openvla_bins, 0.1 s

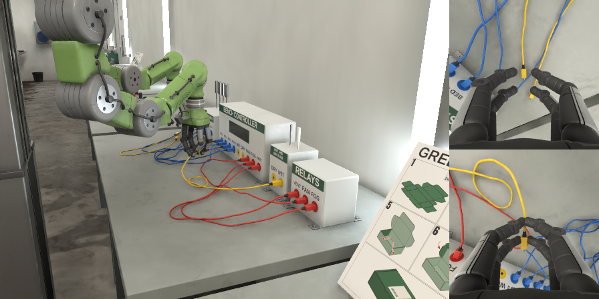R -96 7 1294, -1 96 28, -82 -16 55, 0, tips 18 -4 147, 18 7 148, -18 11 146, -18 -12 146. L -214 -118 1680, 0 96 29, -97 -7 23, 22, tips 18 19 147, 18 -19 147, -18 -19 147, -18 19 147. Base. Camera 454, 0 -96 -29

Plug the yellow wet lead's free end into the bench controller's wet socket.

141 127 140 128 157 138 0 128 128 128 128 128 128 128 128 128 128 128 128 128 128 128 128 128 128 46 128 128 128 128 128 128 128 128 128 128 128 128 128 128 128
